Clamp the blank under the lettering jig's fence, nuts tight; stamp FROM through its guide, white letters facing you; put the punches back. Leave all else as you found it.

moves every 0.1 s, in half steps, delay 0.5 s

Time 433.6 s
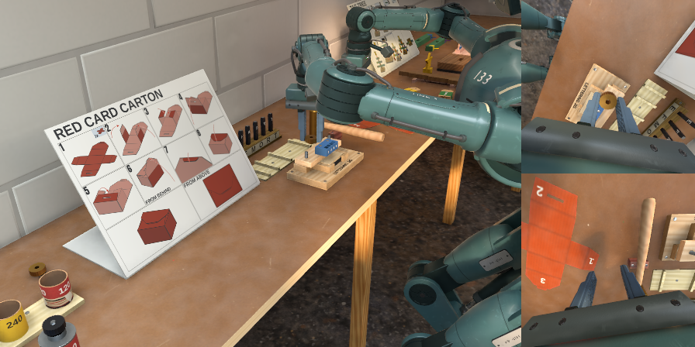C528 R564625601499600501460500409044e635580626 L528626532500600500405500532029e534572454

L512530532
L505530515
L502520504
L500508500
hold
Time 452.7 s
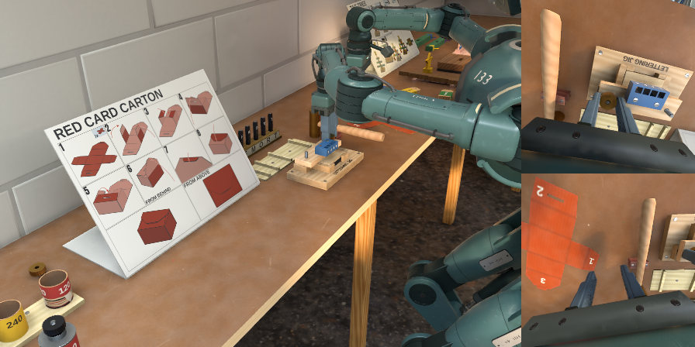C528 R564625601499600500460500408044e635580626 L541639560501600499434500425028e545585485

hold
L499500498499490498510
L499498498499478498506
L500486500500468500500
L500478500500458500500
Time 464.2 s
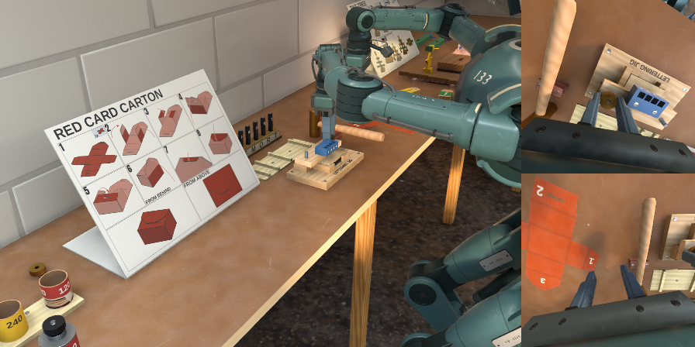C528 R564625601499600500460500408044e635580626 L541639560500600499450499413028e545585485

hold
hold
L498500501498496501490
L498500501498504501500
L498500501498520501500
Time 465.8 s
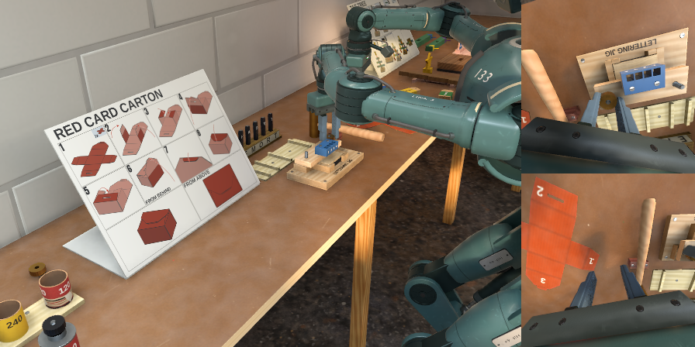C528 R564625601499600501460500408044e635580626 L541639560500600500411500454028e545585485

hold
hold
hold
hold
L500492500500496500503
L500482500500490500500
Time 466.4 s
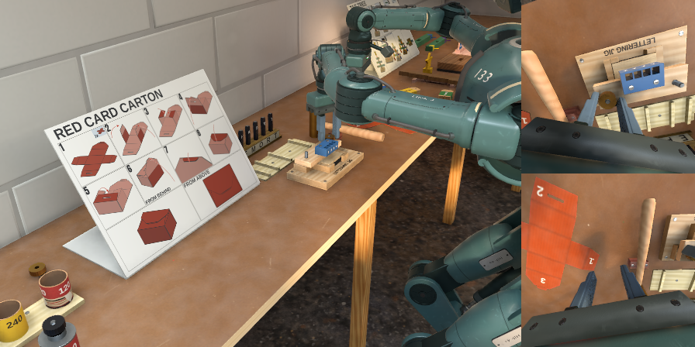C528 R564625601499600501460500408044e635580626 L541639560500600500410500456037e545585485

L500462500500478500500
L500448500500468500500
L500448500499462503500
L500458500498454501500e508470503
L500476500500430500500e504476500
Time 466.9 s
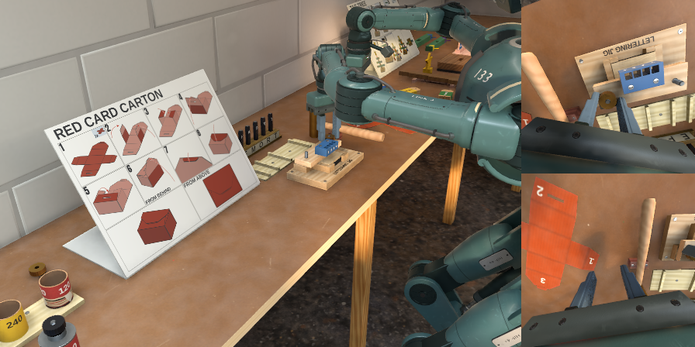C528 R564625601499600501460500408044e635580626 L541639560500600500410500457035e545585485

L500490500500404500500
L500500500500390500500
L500502500500386500500
L500502500498386501500e503494501
L500500500498386501500
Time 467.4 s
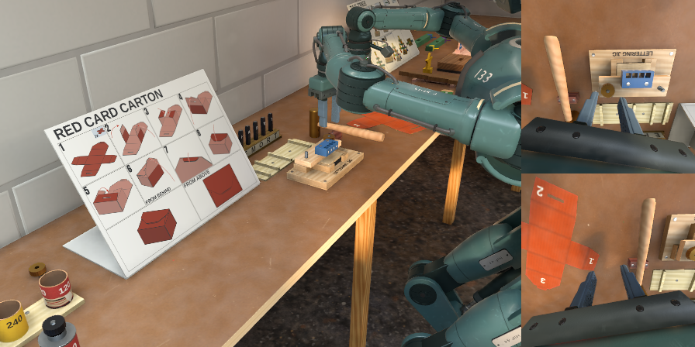C528 R564625601499600501460500408044e635580626 L541628560500600499427499432036e546579485

L500498500500386500500
L500500500500386500500e499496498
L500500500500386500500
L500500500500392500500
R500500500 L500500500500432500500
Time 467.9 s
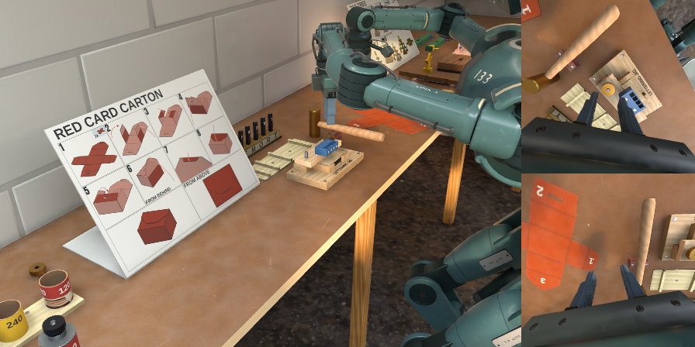C528 R564625601499600501460500408044e635580626 L541627560500600499514499401036e546577485

L500500500500474500500
hold
hold
B500500499
B503502490
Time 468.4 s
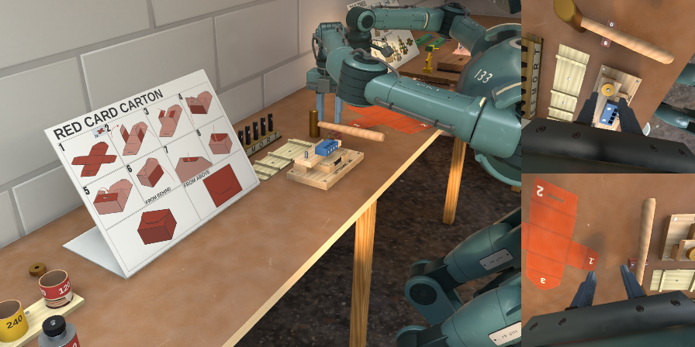C528 R564625601499600501460500408044e635580626 L541626560501600500592499460036e546577485

B507506476
B510508467
B509507471
B505503485
hold
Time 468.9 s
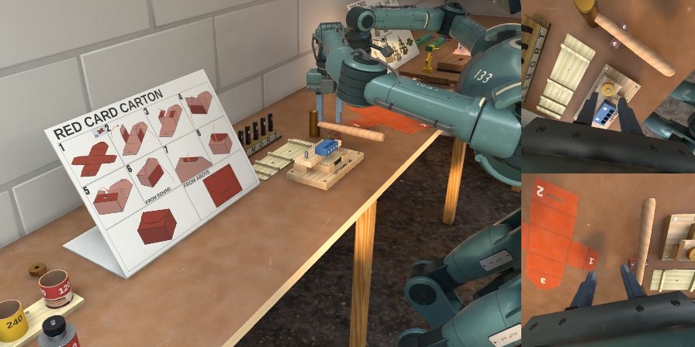C528 R565625601499600501459500409044e635580626 L541626560501600500596499471036e546577485

B500500500
B501501497
B502501494
B502502493
B502502492
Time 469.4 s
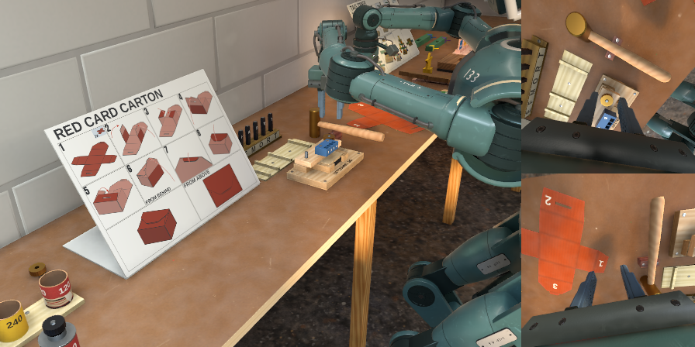C528 R570625605499600501452500412044e642580624 L543626566501600500593499463036e541577491

B503502490
B504503489
B504503488
B504503487
B504503485
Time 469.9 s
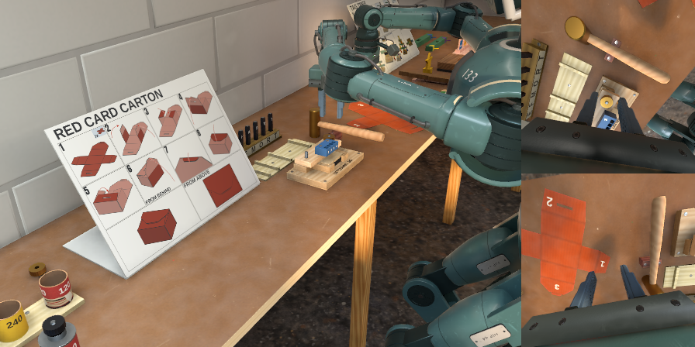C528 R571625606499600501451500413044e643580623 L543626568501600500592499461036e541577492

B504504484
B505504484
B505504483
B505504483
B505504482
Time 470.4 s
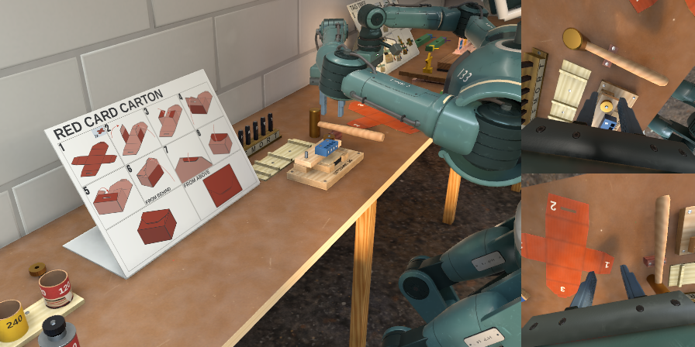C528 R574625608499600501447500415044e646580622 L545626571501600500590499457036e539577496

B506504482
B506504482
B506504482
B505504482
B505504482
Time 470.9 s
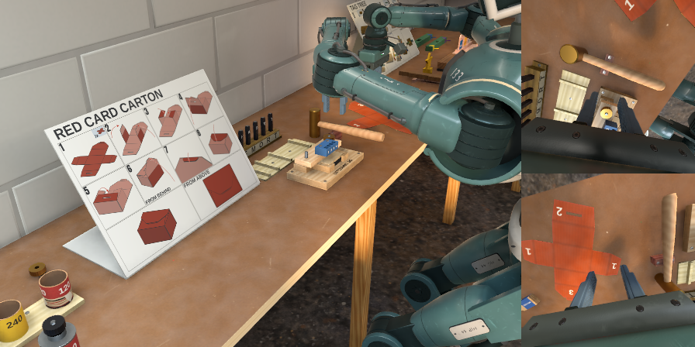C528 R578625610499600501442500419044e651580620 L547626575501600500588499452036e536577500

B505504483
B505504483
B505504484
B505504485
B504504486
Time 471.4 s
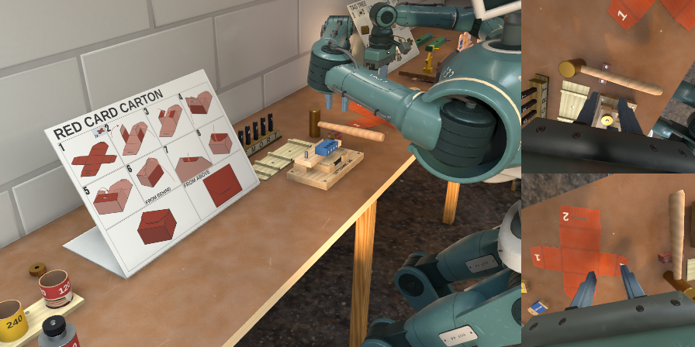C528 R583625613499600501436500423044e656580618 L549626580501600500584499446036e534577506

B504503487
B503502488
B503502489
B503502491
B503502492
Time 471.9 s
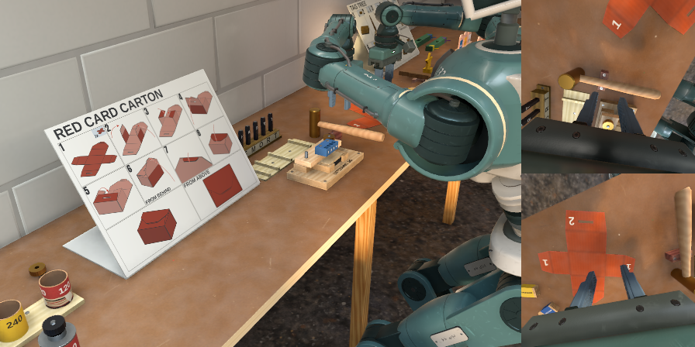C528 R587625615499600501432500427044e661580616 L551626584501600500581499441036e532577511

B502502494
B501502495
B501501497
hold
hold
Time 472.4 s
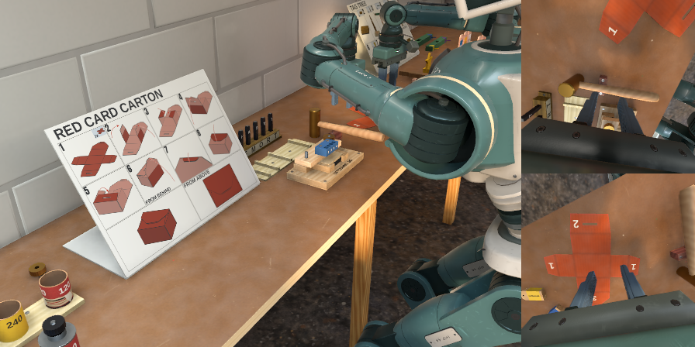C528 R590625616499600501429500430044e664580614 L553626587501600500578499438036e530577515

hold
hold
hold
hold
hold
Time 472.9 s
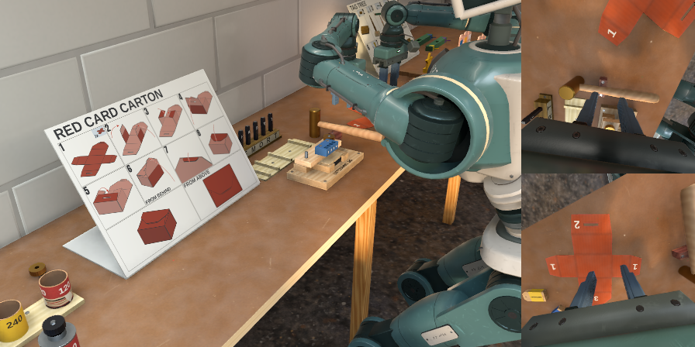C528 R591625617500600501428500431044e665580613 L554626588501600500577499437036e530577516

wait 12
B502500495
B506501481
B512502463
B516503449
B518503445
B516502450
B512502464
B505501484
hold
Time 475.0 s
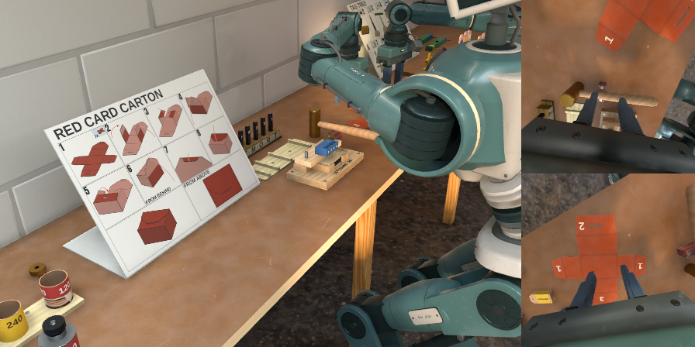C528 R596625619500600501425500434044e670580611 L557626592501600500574499433036e529577522

hold
hold
hold
L479500472500490500508
L456500443500480500500
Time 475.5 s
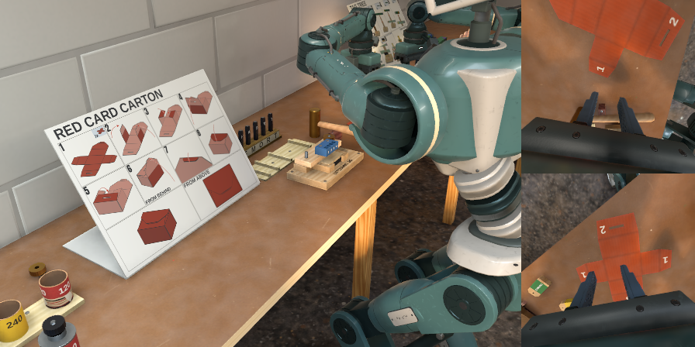C528 R610625625500600501416500446044e682580606 L567626604501600499563499422036e530577539

L438498422500474500500
L435498415500470500500e404490439
L430500410500468500500e406490430
L430500409498468501500e415494426
L430500409498468501500e421496419
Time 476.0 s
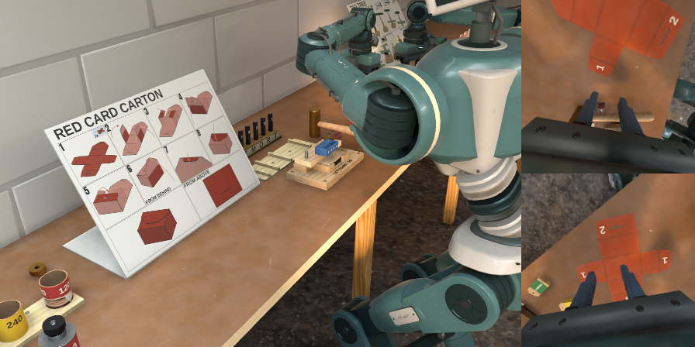C528 R609625624500600501416500446044e682580606 L566626601500600499565499424040e527576537

L430498410498468501500e427500414
L430498410500468500500e437498410
L428500409497468499500e442498403
L430500409497468499500
L430500410498468501500
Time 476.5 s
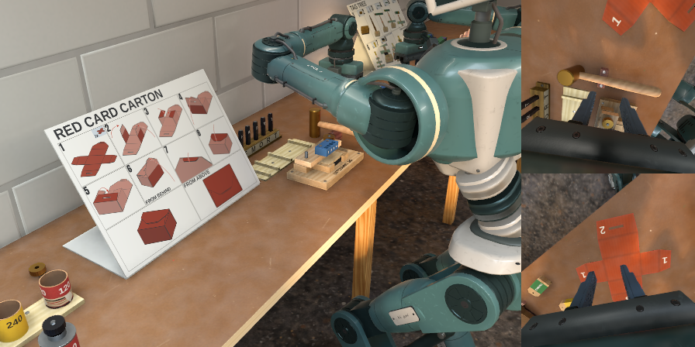C528 R609625624500600501416500446044e682580606 L549626579500600500583500444044e502575520

L430498410498468501500
L430498410498468501500
L430500410498470501500
L429500411500470500500e492512381
L430500410500468500500e502512379
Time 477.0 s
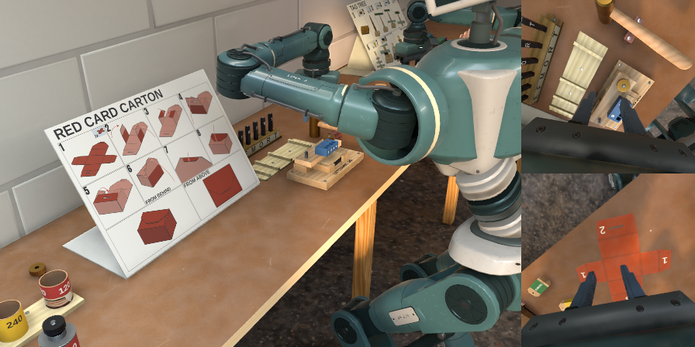C528 R609625624500600501416500446044e682580606 L531626556501600500595499470044e486575495

L432500410498468501500e511512380
L430500410498468501500
L431498412498470501500
L430500410498470501500
L432500410498470501500
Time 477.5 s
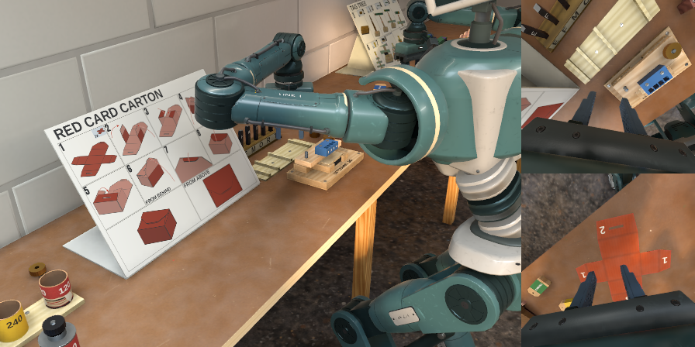C528 R609625624500600501416500446044e682580606 L512626532501600500600499498044e479578464

L430500410499468503500
L431500412501470502500
L429500413502472504500
L427500414505474507500
L426500416508478509500e554526444
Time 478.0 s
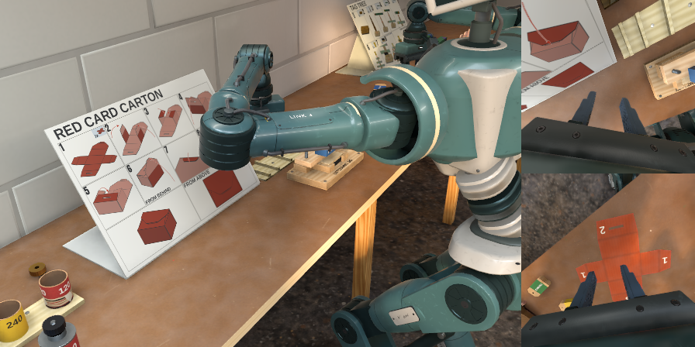C528 R609625624500600501416500446044e682580606 L494626508501600500596499526044e485583434

L425500419509480511500
L424500420512482512500
L423500418513482514500
L423500418513484516500e540520472
L421498419513484516500
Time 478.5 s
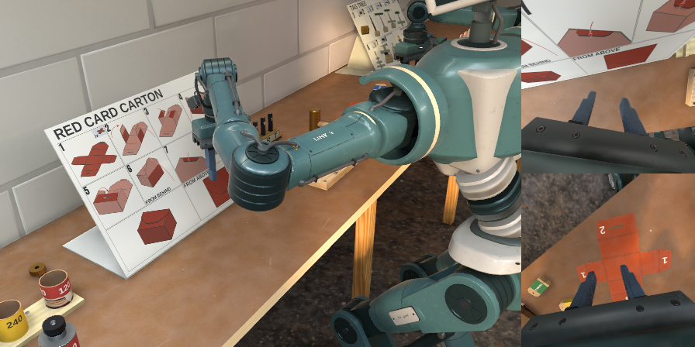C528 R609625624500600501416500446044e682580606 L476626485498600503586500551044e499589414

L424500420513484516500
L423498418513482516500
L423498418515482515500e513516494
L421498419515484515500
L422500421513484516500
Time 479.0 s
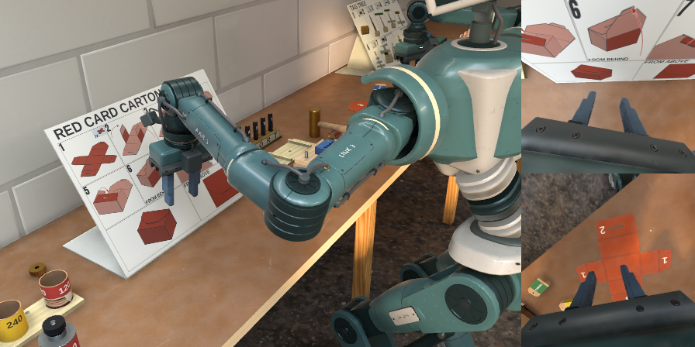C528 R609625624500600501416500446044e682580606 L455626463486598513576503565044e511595403

L419500424513482514500
L411504436513484514500
L403510457513486514500
L401516489509490511500
L404522520505494507500
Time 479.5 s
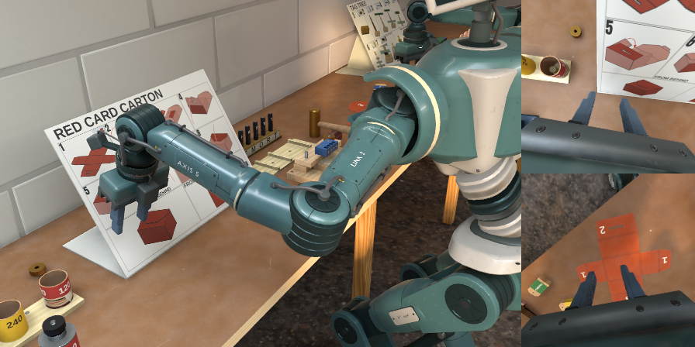C528 R609625624500600501416500446044e682580606 L435625441470593522565502576044e517598400

L411524545502496504500
L418528558501498502500
L428532560
L436536554
L457538541
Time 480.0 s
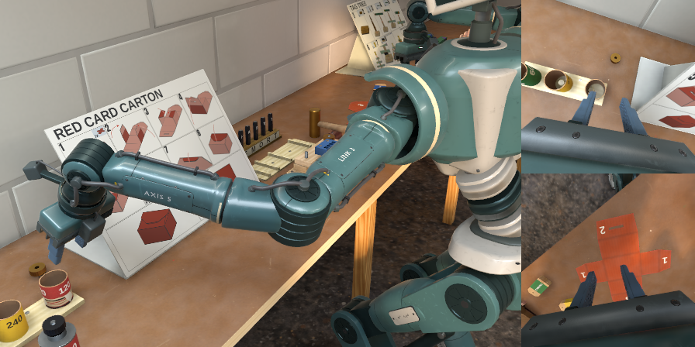C528 R609625624500600501416500446044e682580606 L411628427457586528554500584044e509596405

L474538526
L489524514
L496510506
hold
hold
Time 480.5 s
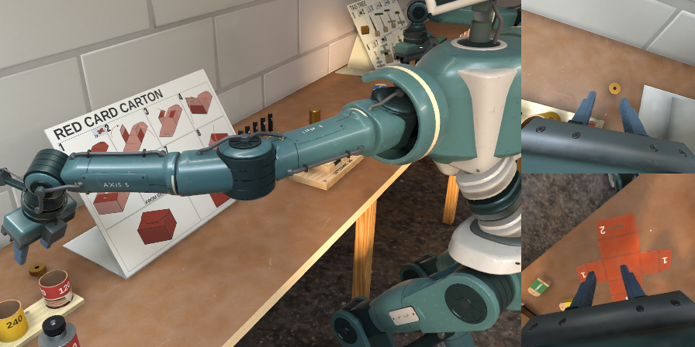C528 R609625624500600501416500446044e682580606 L391636439455585528552500585044e491588424

hold
L500512509
L499524518
L498532520
L496532517
L498532512
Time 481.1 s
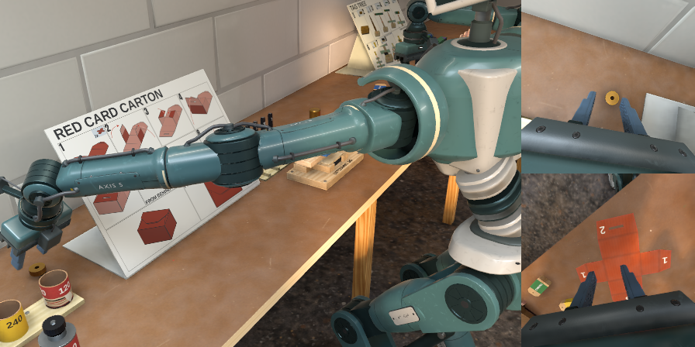C528 R609625624500600501416500446044e682580606 L388641442455585528553500585044e487588430

L500528504
L500516500
L500506500
hold
hold
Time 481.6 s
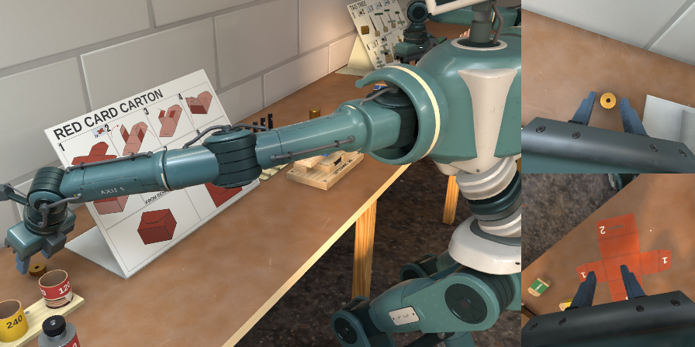C528 R609625624500600501416500446044e682580606 L387647446455585528552500585044e486589432

L500500500500500500481
hold
hold
hold
hold
hold
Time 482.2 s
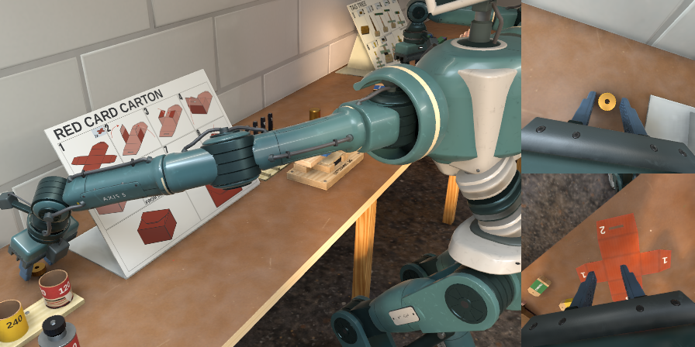C528 R609625624500600501416500446044e682580606 L387651447455585528552500585044e486590433

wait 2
L500472491
L502444484
L504428479
L509428476
L529436466
L550446454
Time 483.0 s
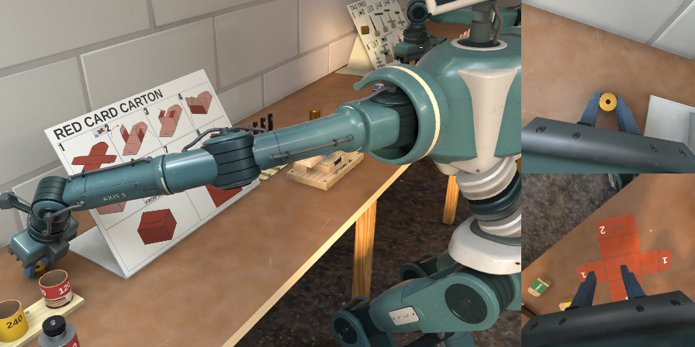C528 R609625624500600501416500446044e682580606 L387651447455585528552500585029e486590433

L572460445e565540413
L586472443e574554415
L596478449e581558425
L602478464500498500500e581550436
L605484496499494498500e582544447
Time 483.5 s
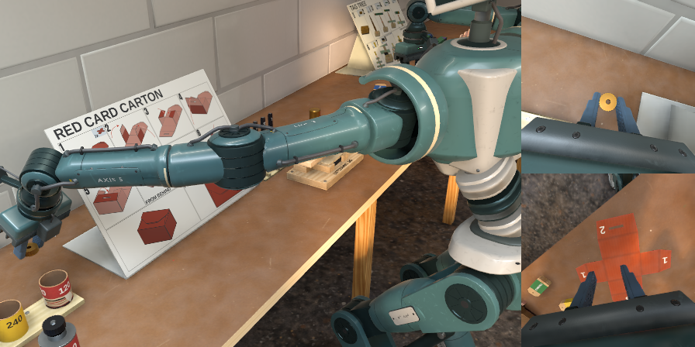C528 R609625624500600501416500446044e682580606 L390634441455585528553500585029e490587425

L603488527499492498500e574536459
L594494555499492498500e562528471
L586498572502492499500e546518480
L582500582502492499500e536514487
L580500583501492497500
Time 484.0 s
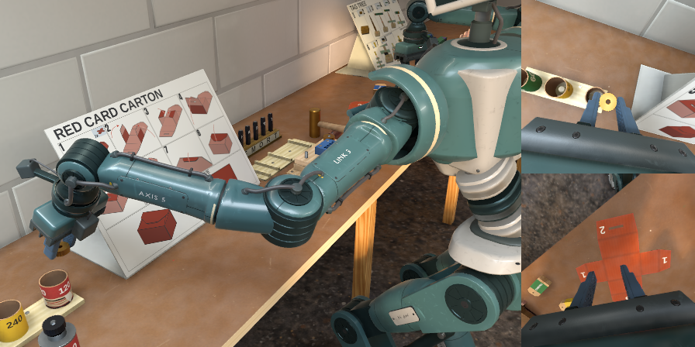C528 R609625624500600501416500446044e681580606 L413626427454584527552500586029e510600404

L578500584501492497500
L577502582499492498500e505502498
L571502574500492500500
L559502561502494499500
L536502537501498497500
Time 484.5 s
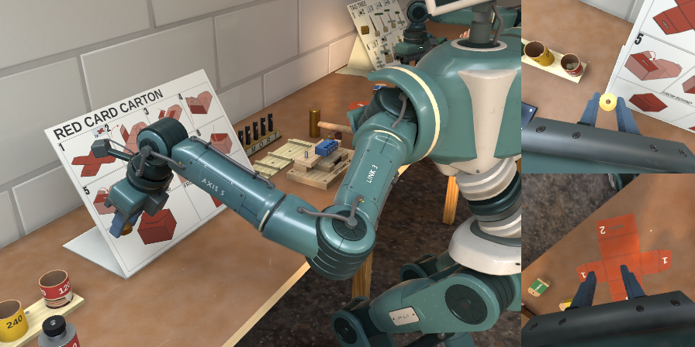C528 R609625624500600501416500446044e682580606 L437624441452584523544501590029e526607397

hold
hold
hold
hold
B499497502
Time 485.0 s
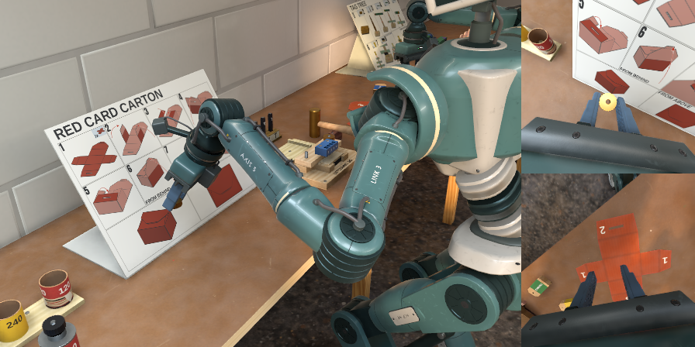C528 R609625624500600501416500446044e682580606 L456624460450584519537501593029e528607396

B497493507
B495488512
B493483517
B492478521
B491473525
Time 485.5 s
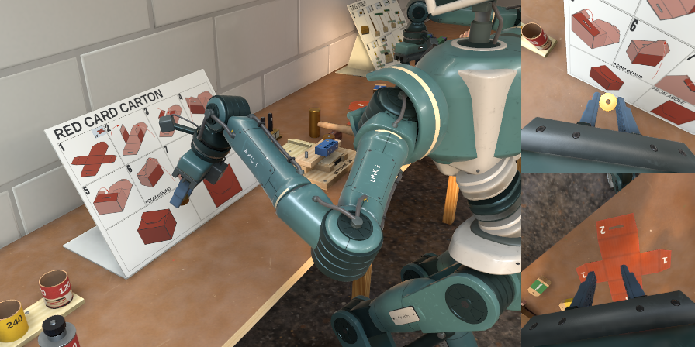C528 R609625624500600501416500446044e682580606 L457624462451585519537500593029e527606396

B489470528
B488467530
B487465533
B487463535
B486462536
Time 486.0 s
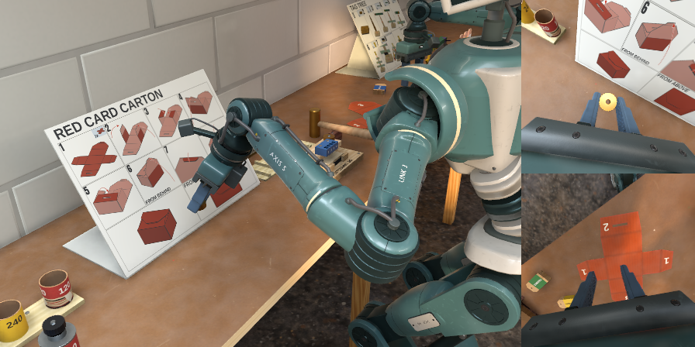C528 R610625627500600501419500441044e683580612 L468624456450585517532500595029e539606395

B486462536
B486462536
B487463535
B488465533
B488468531
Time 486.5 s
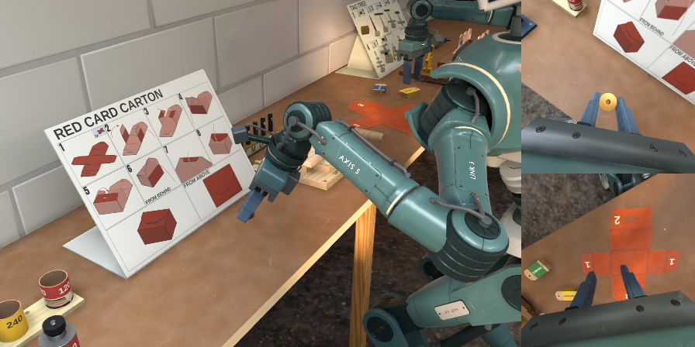C528 R612625633500600501427500432044e686580626 L491624446448585511520500598029e568606394

B489471528
B491475524
B492479520
B494484516
B496488511
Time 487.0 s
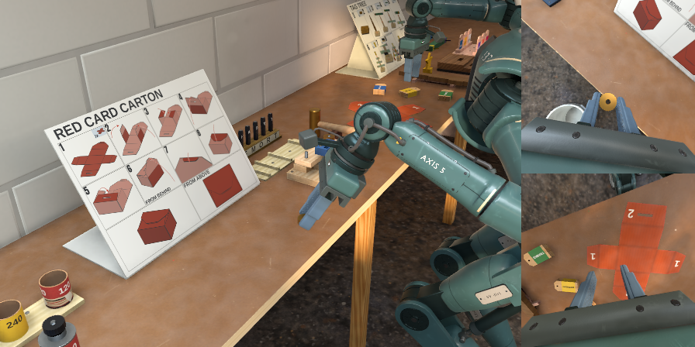C528 R614625640499600501436500423044e688580642 L518624439447585504507500600029e601606397

B498493506
hold
hold
hold
hold
